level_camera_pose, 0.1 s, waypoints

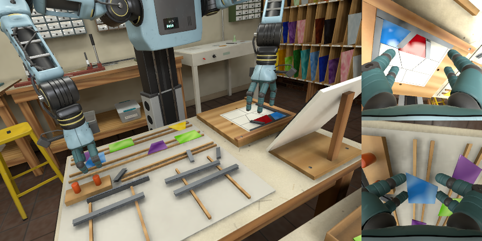R -304 329 462, 1 100 4, -48 -3 88, 45, tips 19 -32 116, 19 29 116, -19 33 117, -19 -33 117. L 241 281 634, -11 99 -11, -65 -15 -74, 92, tips 19 54 131, 19 -54 131, -19 -55 131, -19 54 131. Base. Camera 1211, -6 43 90, 99 13 0
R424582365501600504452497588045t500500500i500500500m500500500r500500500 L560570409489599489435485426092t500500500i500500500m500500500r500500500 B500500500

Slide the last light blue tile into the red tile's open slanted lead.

R447575375511593535471469591044i500501500m500495499r500503500 L553565416455579459446439442066t500486500i500515500m500515500r500485500
